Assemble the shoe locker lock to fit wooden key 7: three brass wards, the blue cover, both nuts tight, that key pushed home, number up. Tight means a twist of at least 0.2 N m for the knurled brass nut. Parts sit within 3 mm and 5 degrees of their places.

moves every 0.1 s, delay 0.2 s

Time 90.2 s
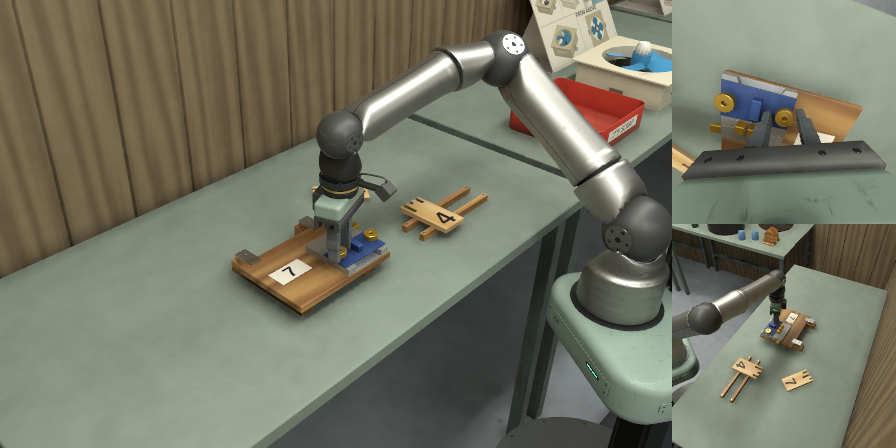C532 R501683519500600500468500405036e575612571

R500501500500459500500e494517509
R500501500500471500500
R500500500500485500500
R500500499500495500500
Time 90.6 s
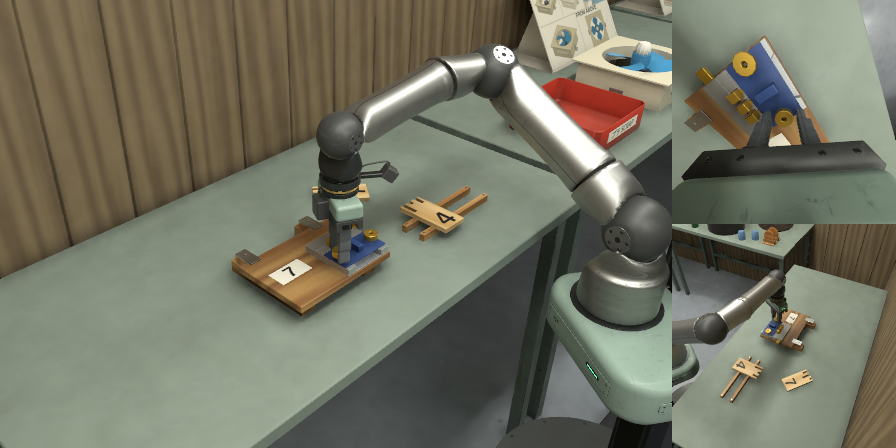C532 R501684519500600500535500406036e572620575

R500500500
R500500500500500500465
hold
hold
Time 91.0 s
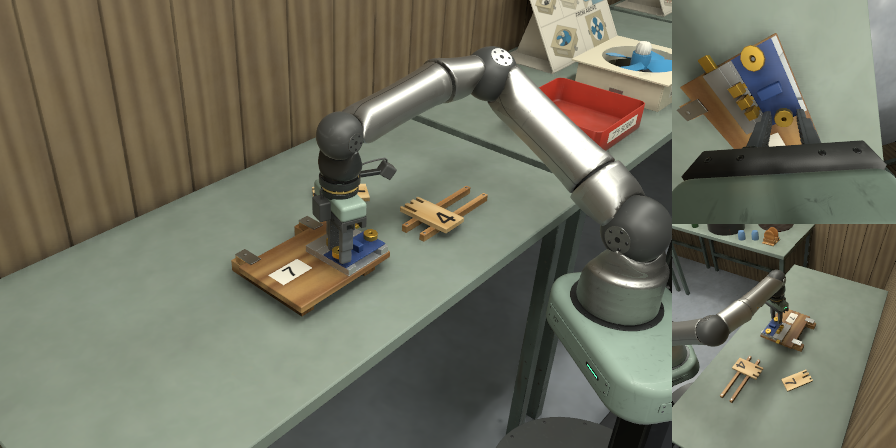C532 R501684519500600500544500410036e572621576

hold
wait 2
R500500500500523500500
R500500500500545500500e505484492
R500500500500552500500
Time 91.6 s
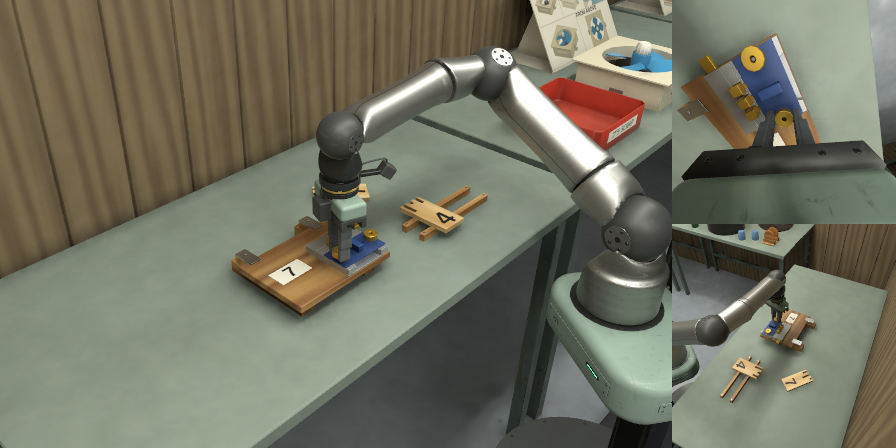C532 R501683519500600500539500408026e572621576

R500500500500553500500
R500500500500553500500e506482488
R500500500500552500500
R500500501500552500500
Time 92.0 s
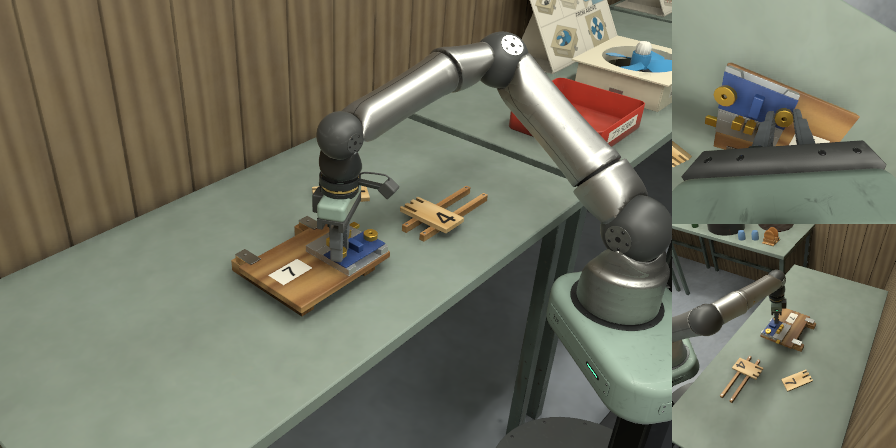C532 R501684519500600500461500408026e574613571

R500500501500553500500e506483485
R500500501500553500500
R500500501500553500500
R500500501500552499500e505485482
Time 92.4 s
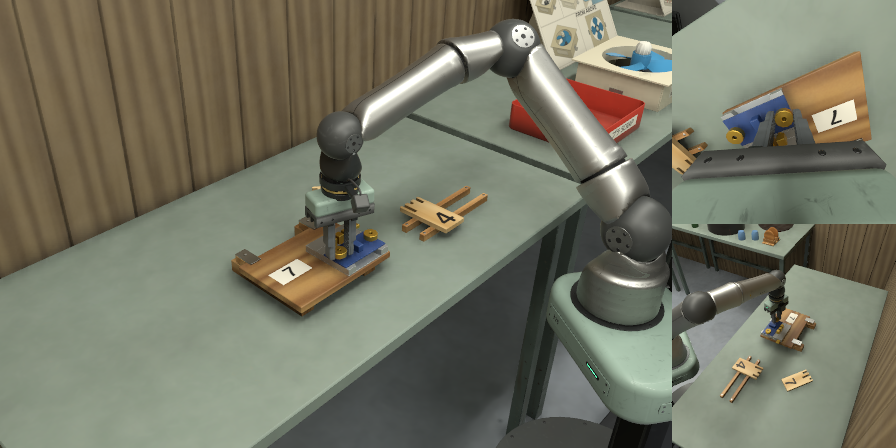C532 R501684519500600500406499465026e577605565

R501500501500553499500
R501500501500553500500e504486482
R501500501500552499500
R501500501500552499500
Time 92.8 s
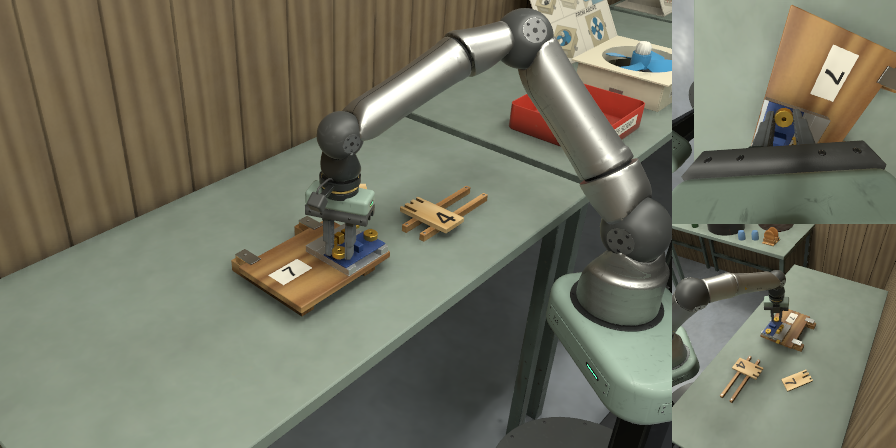C532 R501684519499600499410500544026e580598557

R501500501501553499500e503490482
R501500501500553499500
R501500501500552499500
R501500500500552499500
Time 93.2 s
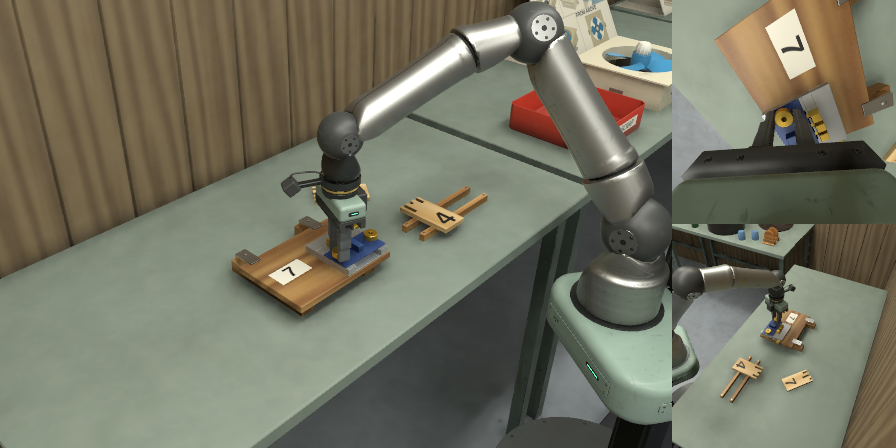C532 R501684519499600500460500592026e581593549

R501500500500552499500e502494485
R501500500500553499500
R501500500500553499500
R501500500500552500500e501495487
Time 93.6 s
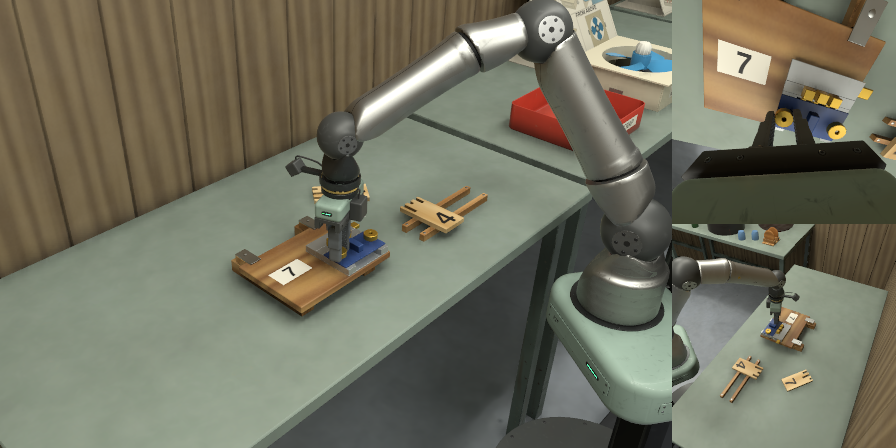C532 R501684519499600500539501592026e582589541

R501500500500552500500
R501500500500553499500
R501500499500551499500
R501500499500541500500
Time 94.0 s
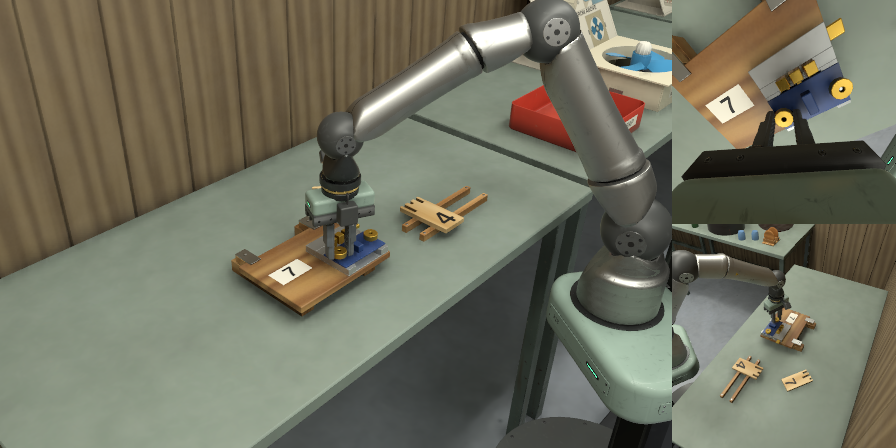C532 R501684519499600500597501525026e582587535

R500500500500529500510e500500496
R500500500500515499500
R500500500500505500500
hold
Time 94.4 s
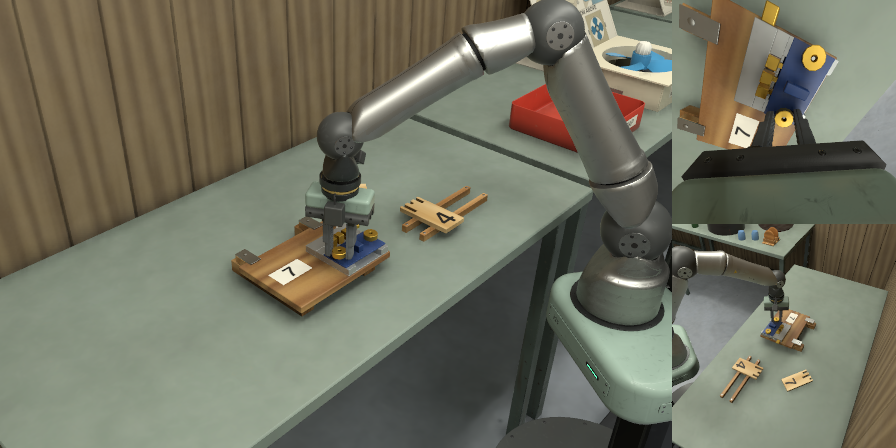C532 R501684519500600500596500470036e583586530

R501500500500496500500
R500500500500478500500
R500500500500459500500
R500500500500450500500
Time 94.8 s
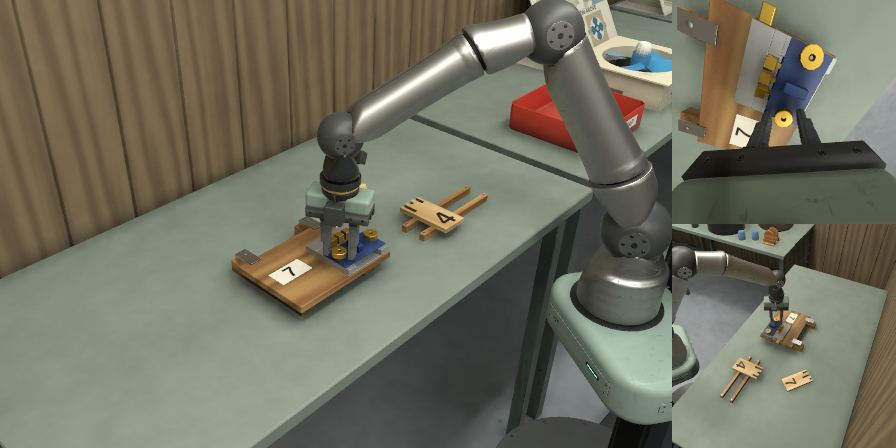C532 R502684519500600500597500475036e583586530

R501500500500449500500e499504515
R501500500500449500500
R500500501500449500500
R500501500500449500500
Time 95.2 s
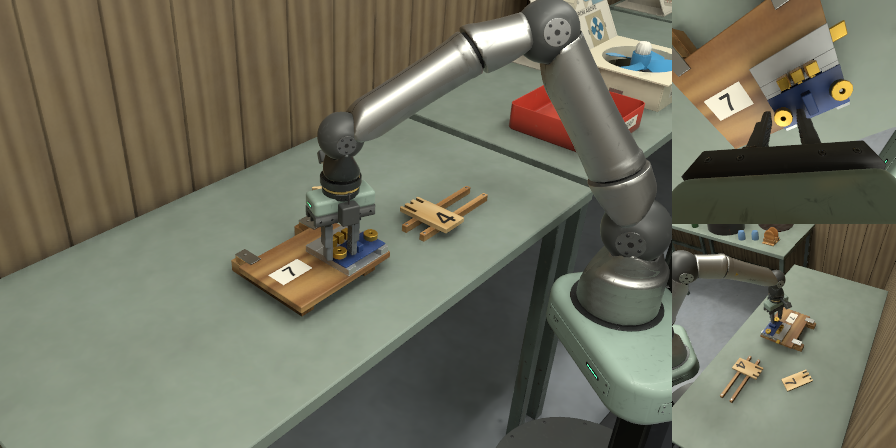C532 R502684519500600500588500548036e583587535

R500501500500449500500e498506516
R500500500500449500500
R500500501500449500500
R499500500500449500500e497508517
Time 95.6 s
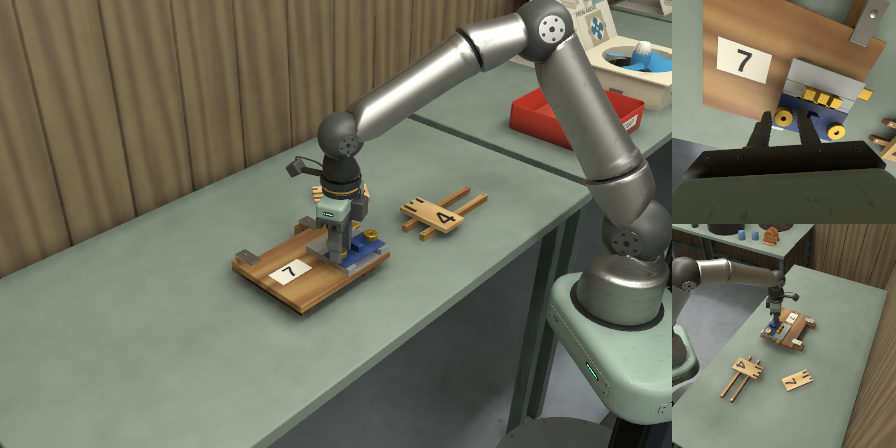C532 R502684519500600499528501596036e582589541

R500500500500449500500
R500500501500449500500e497510519
R500500500500449501500
R499501500500450501500
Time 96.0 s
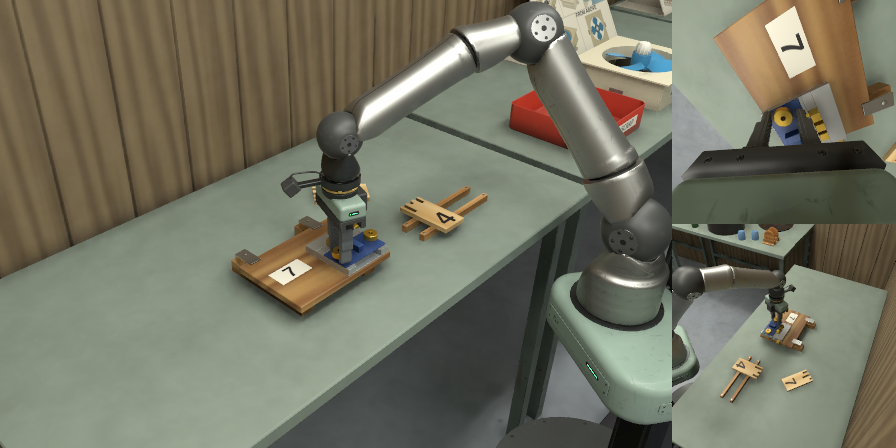C532 R502684519500600499451501587036e581593549

R500500499500449500500e495513518
R500500500501449500500
R499500500500449500500e495516519
R500500499500449500500
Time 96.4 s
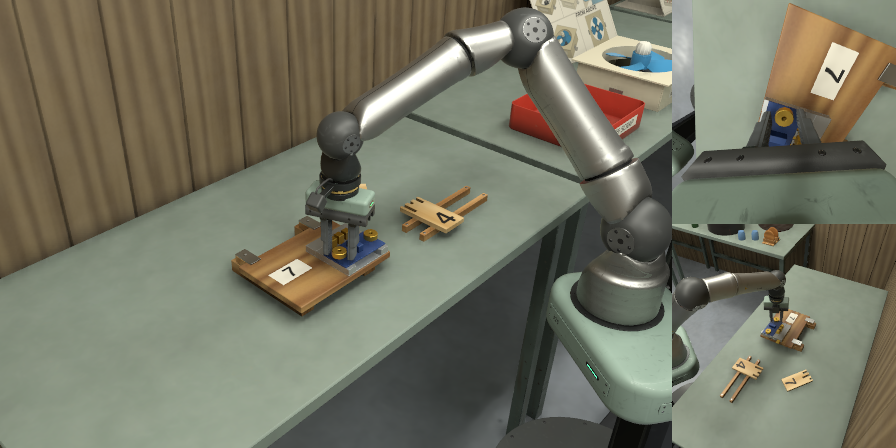C532 R502684519500600500404500527036e579598557

R500501501500449500500
R500500500500450500500e494518517
R499500500500450500500
R500500500500449501500
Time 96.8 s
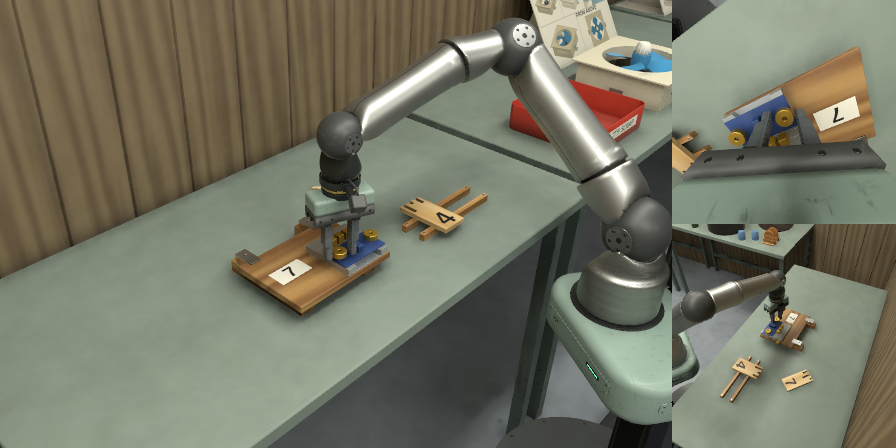C532 R502684519500600500409500460036e577604564

R501500499500448501500e494519515
R500501499500449500500
R499501500500451500500
R500500500500460500500
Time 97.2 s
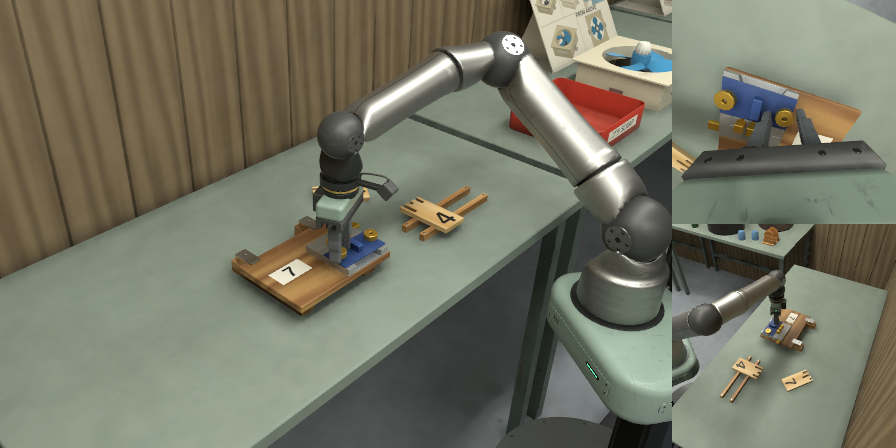C532 R502684519500600500473499404036e575613571

R500500500500472500500e496512506
R500500499500485500500
hold
hold
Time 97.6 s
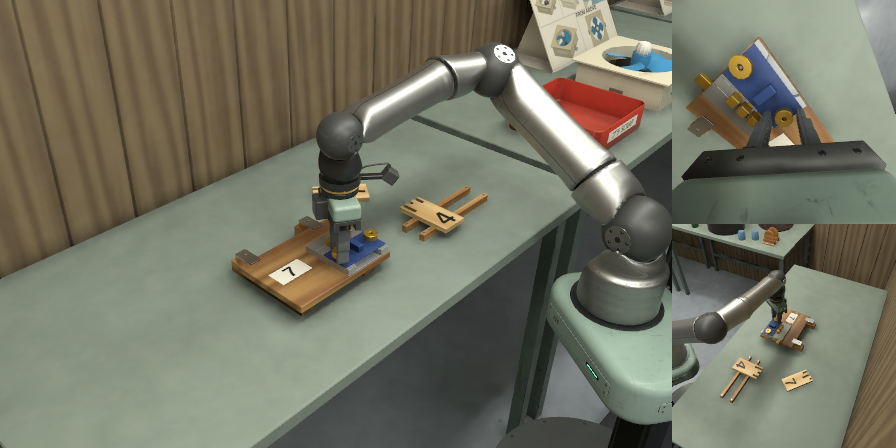C532 R501684519500600500524500403036e572619575

R500500500500500500465
hold
hold
hold
